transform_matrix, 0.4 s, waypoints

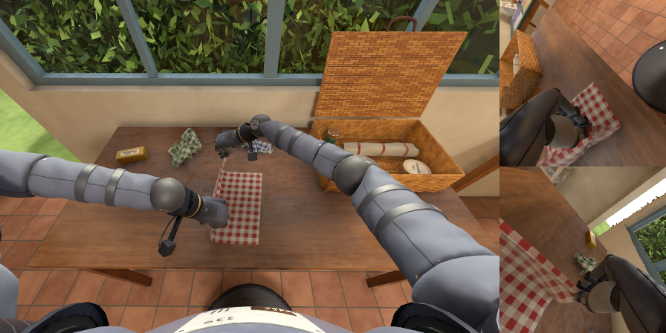R 626 102 127, 21 17 -96, 1 98 18, 0, tips 16 44 124, 23 52 126, 5 47 125, -12 47 121, -27 49 109. L 344 111 127, 18 19 -97, 1 98 19, 0, tips 12 -41 124, 21 -49 125, 4 -48 126, -12 -47 122, -27 -49 109. Base. Head 0 52. Camera 125 1 694, 62 0 -79, 0 -100 0
right matrix: -0.977 0.007 0.213 0.626 0.045 0.984 0.175 0.102 -0.208 0.180 -0.961 0.127; gripper: 0.000; thumb: 0.016 0.044 0.124; index: 0.023 0.052 0.126; middle: 0.005 0.047 0.125; ring: -0.012 0.047 0.121; little: -0.027 0.049 0.109
left matrix: -0.984 0.007 0.177 0.344 0.041 0.981 0.189 0.111 -0.172 0.193 -0.966 0.127; gripper: 0.000; thumb: 0.012 -0.041 0.124; index: 0.021 -0.049 0.125; middle: 0.004 -0.048 0.126; ring: -0.012 -0.047 0.122; little: -0.027 -0.049 0.109
base: 0.000 0.000 0.000
head: 0.001 0.907

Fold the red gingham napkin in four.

right matrix: -0.981 0.003 0.194 0.624 0.047 0.974 0.220 0.066 -0.188 0.225 -0.956 0.112; thumb: 0.017 0.060 0.117; index: 0.020 0.039 0.121; middle: 0.005 0.042 0.123; little: -0.028 0.050 0.109
left matrix: -0.987 0.002 0.159 0.340 0.039 0.973 0.228 0.079 -0.154 0.231 -0.961 0.112; thumb: 0.017 -0.061 0.117; index: 0.020 -0.039 0.121; middle: 0.005 -0.042 0.123
